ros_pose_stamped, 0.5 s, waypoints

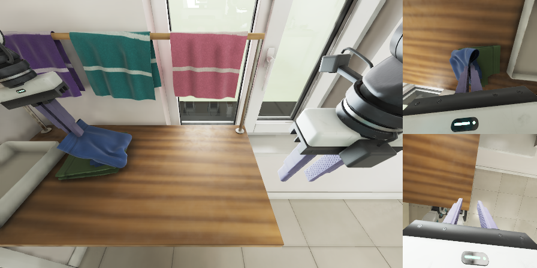R 334 -201 193, 17 0 -98, 0 -100 0, 46. L 500 382 162, 3 -18 -98, -18 97 -18, 6. Base. Head 0 42. Camera 154 0 468, 74 0 -67, 0 -100 0
right_pose: {position: {x: 0.3335, y: -0.2009, z: 0.1926}, orientation: {x: 0.996, y: 0.000, z: 0.087, w: 0.001}}
right_gripper: {position: 0.0461}
left_pose: {position: {x: 0.5002, y: 0.3823, z: 0.1620}, orientation: {x: -0.091, y: 0.992, z: -0.090, w: 0.009}}
left_gripper: {position: 0.0063}
base: {forward: 0.0000, left: 0.0000, turn_left: 0.000}
head: {pan: 0.000, tilt: 0.734}

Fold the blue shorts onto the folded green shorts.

right_pose: {position: {x: 0.3335, y: -0.2008, z: 0.1923}, orientation: {x: 0.996, y: 0.000, z: 0.087, w: 0.001}}
left_pose: {position: {x: 0.5043, y: 0.3868, z: 0.2213}, orientation: {x: -0.078, y: 0.993, z: -0.087, w: 0.020}}
left_gripper: {position: 0.0069}
base: {forward: -0.0002, left: 0.0001, turn_left: 0.000}
head: {pan: -0.002, tilt: 0.733}
